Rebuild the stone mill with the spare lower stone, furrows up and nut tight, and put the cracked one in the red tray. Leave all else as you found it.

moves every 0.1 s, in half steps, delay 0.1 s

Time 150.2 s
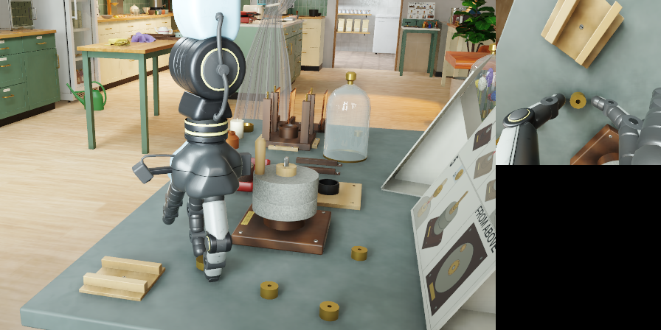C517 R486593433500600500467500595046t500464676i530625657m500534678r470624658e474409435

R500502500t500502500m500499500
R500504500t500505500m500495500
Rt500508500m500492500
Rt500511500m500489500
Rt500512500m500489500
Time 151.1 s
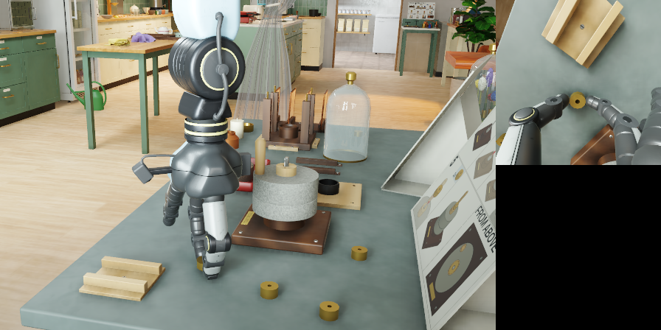C517 R486593433500600499467501595027t500472676i530623658m500522677r470623659e475409436

R499456502i500492506r500493505
R500426500500494500500i500492506r500495503
R500406500500488500500i500492505m500479492r500499501
R502400501502484501500i500492505r500501499
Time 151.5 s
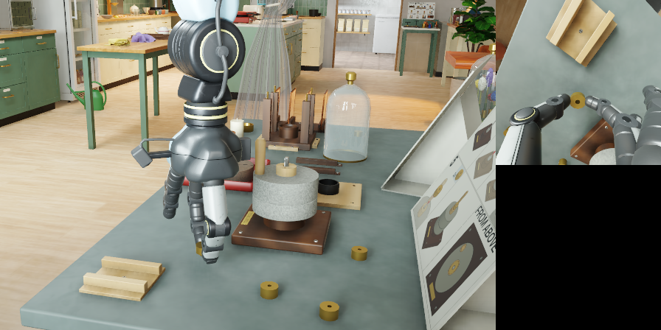C517 R486585433500600500466500594024t500474675i530614665m500521677r470607671e471401434

R504402505502484501500i500492505
R508410509502484501500i500492505
R514420518502486501500i500492505e451440479
R522432524500488500500i500491504e461454489
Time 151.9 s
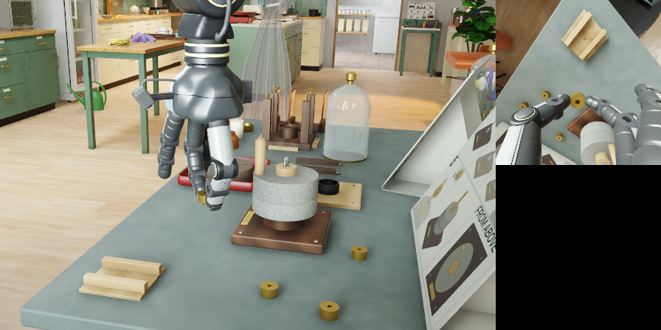C517 R487565434500600500455500590024t500474675i530604672m500521677r470603673e459384427

R529442531500488500500e469464492
R535452536499488502500e479478495
R540464544500488503500e492488501
R546476552502488501500
